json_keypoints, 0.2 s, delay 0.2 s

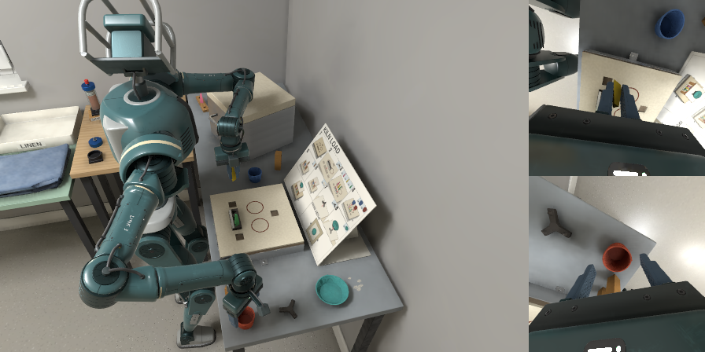R 225 -484 75, 1 0 -100, -76 -66 -1, 78. L 269 -30 169, 1 2 -100, 100 2 1, 14. Base. Camera 176 -957 1038, 16 71 -69, 98 -21 0
{"right": {"points": [223.9, -483.7, 194.9, 262.2, -451.9, 75.2, 188.0, -516.3, 74.7]}, "left": {"points": [267.4, -31.6, 289.0, 285.7, -29.4, 169.2, 252.0, -30.2, 168.8]}, "base": [0.0, 0.0, 0.000]}

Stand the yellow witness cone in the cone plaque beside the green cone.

{"right": {"points": [223.8, -483.9, 195.0, 262.1, -451.9, 75.3, 187.9, -516.3, 74.7]}, "left": {"points": [255.1, -118.3, 240.1, 271.3, -117.8, 120.3, 242.4, -118.2, 119.9]}, "base": [0.0, 0.1, 0.000]}
